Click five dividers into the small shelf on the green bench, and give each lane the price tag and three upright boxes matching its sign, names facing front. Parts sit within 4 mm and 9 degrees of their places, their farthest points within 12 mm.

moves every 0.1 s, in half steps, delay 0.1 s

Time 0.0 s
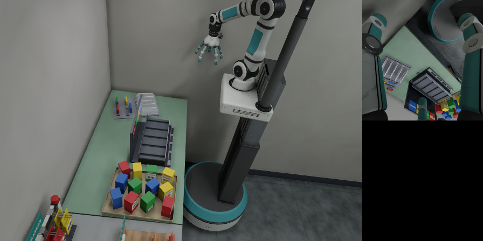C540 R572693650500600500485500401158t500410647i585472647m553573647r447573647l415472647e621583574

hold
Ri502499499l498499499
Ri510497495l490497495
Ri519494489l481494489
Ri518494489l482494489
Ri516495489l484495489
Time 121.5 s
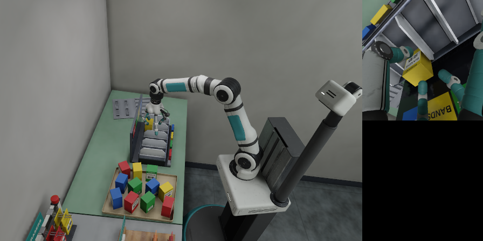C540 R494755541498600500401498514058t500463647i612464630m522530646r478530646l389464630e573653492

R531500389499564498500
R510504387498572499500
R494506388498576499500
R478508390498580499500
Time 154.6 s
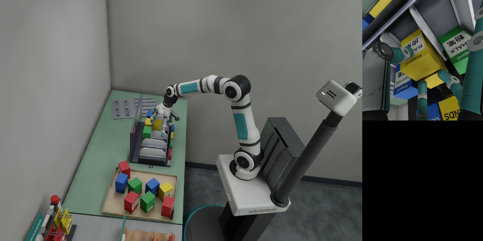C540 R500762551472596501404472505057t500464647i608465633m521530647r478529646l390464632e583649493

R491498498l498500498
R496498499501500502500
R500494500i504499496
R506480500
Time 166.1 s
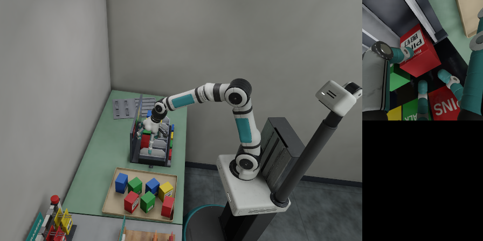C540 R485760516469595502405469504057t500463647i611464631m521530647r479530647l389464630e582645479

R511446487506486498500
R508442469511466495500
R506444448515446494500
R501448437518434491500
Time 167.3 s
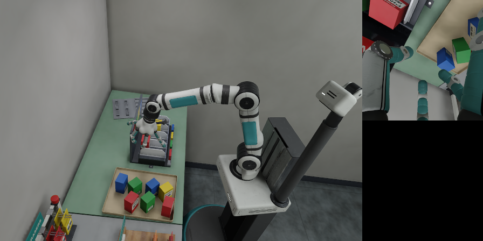C540 R481739486482598501463494407058t500462647i611464631m522530647r479530647l388464629e586642469

R469528455510424493500
R471532456509424493500
R472536458508424492500
R471538456506424492500
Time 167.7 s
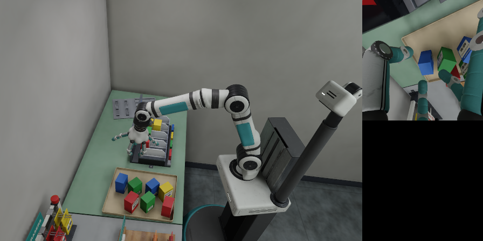C540 R474745476488599501518503402058t500462647i611464631m522530647r479530647l388464629e576647468

R471540454506424492500
R473544454504424493500
R473546449502426493500
R475550447502428493500
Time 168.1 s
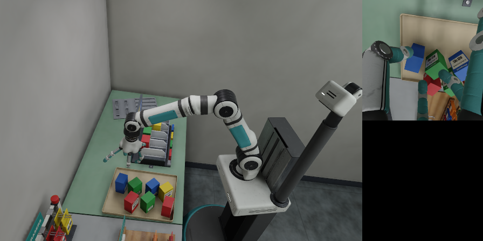C540 R467754466494600500568504427058t500462647i611464631m522530647r479530647l388464629e565653465

R475552447502430493500
R482548457501444496500
R488536470499462498500
R496518485498480501500
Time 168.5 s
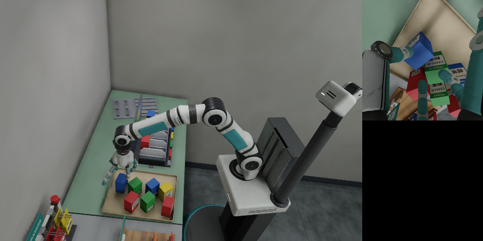C540 R462766455500600500594500467058t500462647i611464631m522530647r479530647l388464629e555661461

hold
hold
hold
hold
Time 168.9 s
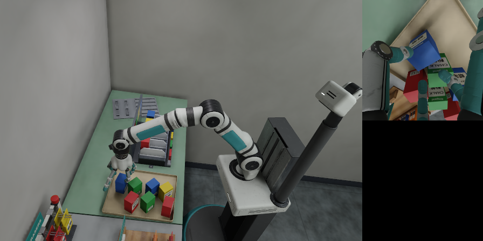C540 R461768453500600500597500476058t500462647i611464631m522530647r479530647l388464629e554662460

hold
R501498504
hold
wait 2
R502516501501500498500
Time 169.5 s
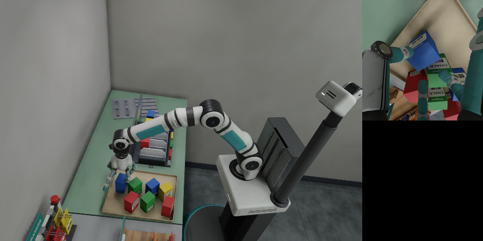C540 R461768453499600499597500476058t500462647i611464631m522530647r479530647l388464629e554662460

R502534501
R502540499
R502534499t500502500m499498500r502497500l499500500
R502520501t500505500m497495500r504495500
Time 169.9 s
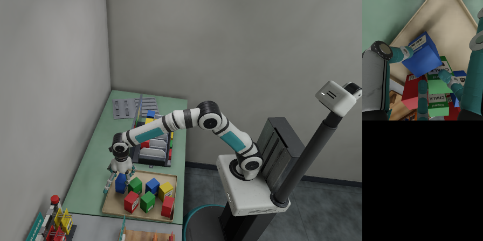C540 R461774453501600500597499476058t500462647i611464631m522530647r479530647l388464629e551665460

R502510501
Rt500505500m497495500r504495500
Rt500499500m496495500r501498500
Rt500502499m499498499r501497499
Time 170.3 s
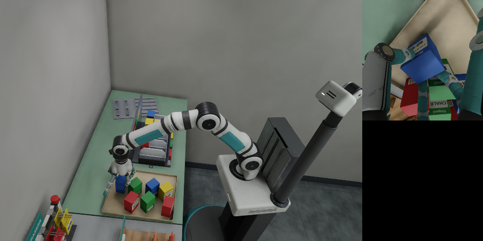C540 R461777453501600500597499476049t500467647i611464631m519526647r482526648l387464629e550666460

Rt500504498i499500500m498498498r502497498l503500502
Ri499501501m499499499l504501503
Rt500504499i498501501m499499499r501498499l504501503
Rl506502505
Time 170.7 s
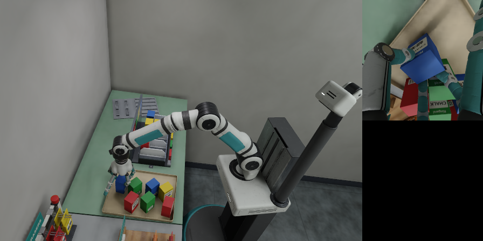C540 R461777453501600500597499476048t500467646i608465634m519526647r482525647l390464632e550666460

Ri501500499m499498499r501497499l504501503
R501494504500502500500t500504499i502499498m498497499r502496499l504501503
R504474505500506500500t500507498i501499499m496494498r504493498l505502504
R505450511501510502500t500509497i499500501r504492497l506502504
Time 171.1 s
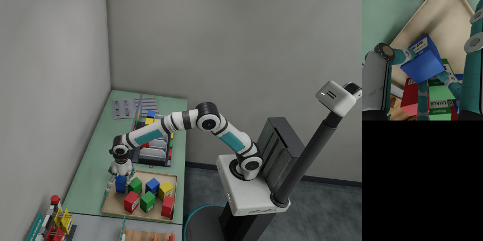C540 R461776453501600500597499475048t500467647i605466636m519526646r482525647l395466635e550666460

R511426526501522502500i498501502m496493498r504492497l506502504
R516412541499534502500t500510497i497501502r504493497l506502504
R522410556499544502500l507502504
R529414567499550502500l507502504
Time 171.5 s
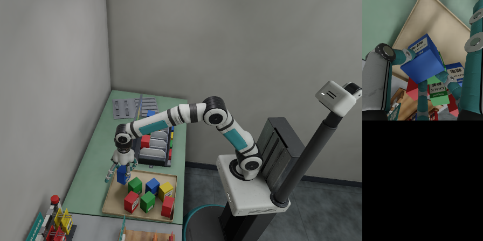C540 R463761459499600500590501457046t500468647i601467639m518525647r483524647l402468640e557659462

R535422573499554502500t500509496i497501502m497494497l507502504
R538428577499556504500i496501503l505502503
R545436579499558502500
R548440582499560502500
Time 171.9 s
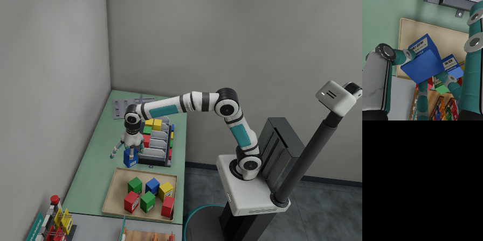C540 R471745475496600500566503425046t500468646i598468641m518525646r483524647l409470645e568651467

R551450586497564503500i502500499
R556458588497566505500
R556466590497566503500
R557470592497566503500
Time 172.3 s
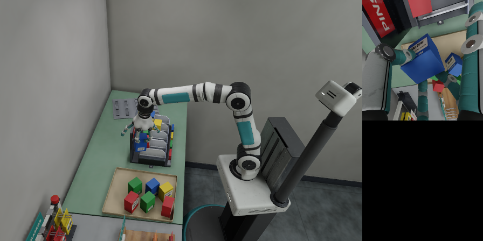C540 R481735493493600500524502403046t500468646i599468641m518525646r483524647l410471645e580645471

R553476595495568504500
R552478596495570504500
R548480599493568504500
R542480600493568504500
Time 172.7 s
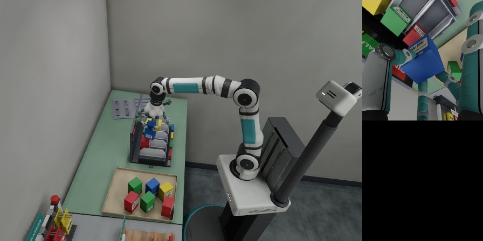C540 R492730513490599500473497404046t500468646i599468641m518525646r483524647l410471645e589642475

R537482604493568504500
R533482603493566504500
R531486605493564504500
R528488607493562504500
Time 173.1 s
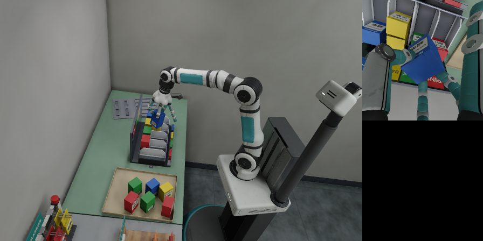C540 R500727535486599499431490428046t500468646i599468641m518525646r483524647l410471645e591642480

R523496606493560504500
R521506606493558504500
R520526600493554504500
R515546591493552504500
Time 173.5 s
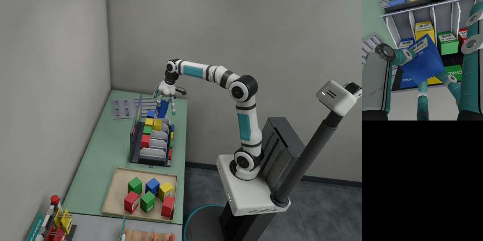C540 R505728560483599500406484470046t500468646i599468641m518525646r483524647l410471645e588646491

R511568568493546504500
R507578546495540504500
R505570524497530503500
R503552510497520503500
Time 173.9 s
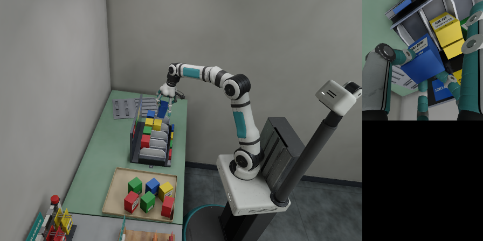C540 R506742571481598501402481498046t500468646i599468641m518525646r483524647l410471645e584650498

R502526501498510501500m498493498r503492497l501500500
R504506499
hold
hold
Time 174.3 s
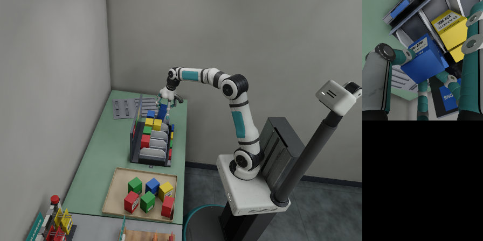C540 R506747572481598500402481505046t500468646i599468641m518525646r483524647l411471645e583652500

hold
hold
R501498498
R501498496
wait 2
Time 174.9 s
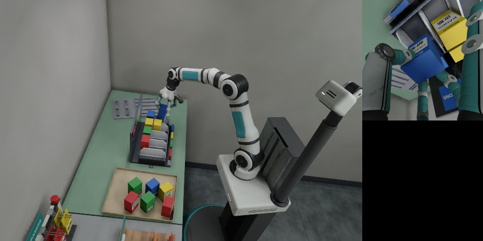C540 R506747572481598500402481504046t500468646i599468641m519524646r483524647l411471645e583652500

hold
R499518498t500507497m498495498r502493497
R495540497t500506498i501499499m499496499r501494498l499500500
R491556498500502500500t500505498i502499498m500497499r501495498l497499499
R490558501i503499497r500496499l495498498
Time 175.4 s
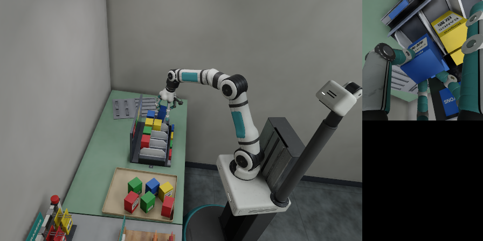C540 R505752571481598500402481504046t500467646i599468641m518524646r483524647l411471645e582653501

R492548500t500505498i505498496m500498499r500497499l494498497
R495534497t500504499i507498495l493498496
R499514496i508497494m500498500l493498496
R501502498l494498496
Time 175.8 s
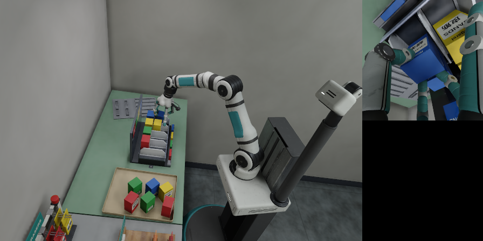C540 R503762572481598501402481505047t500467647i599468641m519525646r482524647l405469642e578656504

Ri506498495m500498500l495498497
R502498499r500497499
Rt500503499i503499498m500499500r500498500
R504498499t500501500i501500500r500499500l501501501
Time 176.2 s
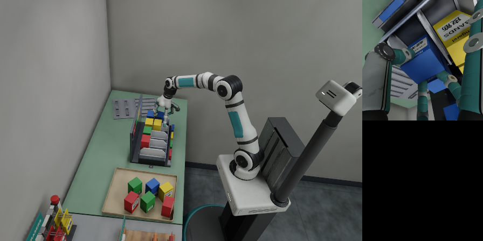C540 R503763572481598501402481505047t500467647i603466637m519525647r482524647l398467638e578656504

Rt500499500i499500500m501500500r500500499l502501501
Rm501500500r500500499l502501501
Rt500499500m501501500r499501500
Rt500499500
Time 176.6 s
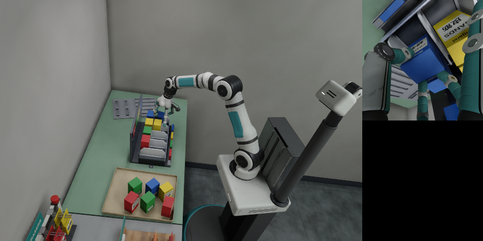C540 R503763572481598501402481505049t500465647i601467639m519525647r482525646l400468639e578656504

R503498497501500502500t500497500m502503500r498503501
R503496497502498506500r498502500
R502492499501498512500r498502500
R496490499501500512500t500501500i506498496m501502500r498502500l496499497
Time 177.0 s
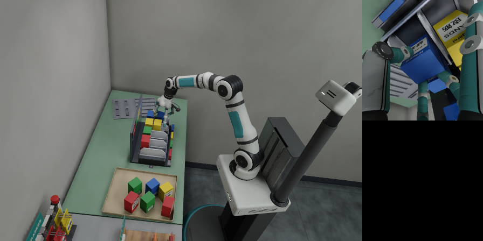C540 R503763572479598501402479505054t500463647i598468641m521528647r481527647l400468639e579656504

R492492500501500510500i505499497l493498495
R489494499500500508500i510497492l491497493
R490496501500500508500i507498495
R491496498i507498494l495498496
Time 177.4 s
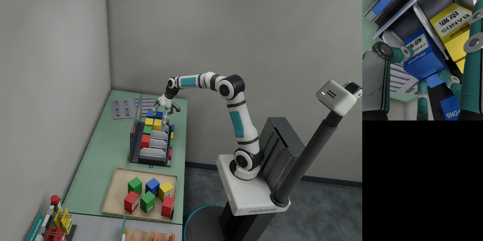C540 R501761572472596501404472504057t500463647i603467638m522530647r479529647l394466635e580655503

R493496498501500504500i506498495l496499497
R496496499
R499496498l499499499
R506482498i504499496
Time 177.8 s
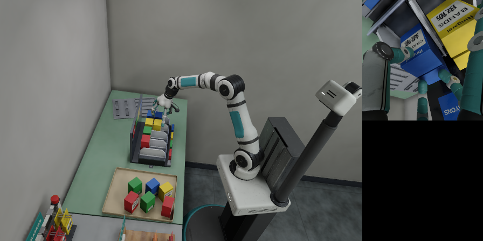C540 R499761572469595502405469504057t500464647i609465633m522530647r479529647l388464630e580655503

R510466497
R510458491500498500500l499500499
R507460479502494499500i503499497r500501499
R502470456505486496500t500499499r499501499
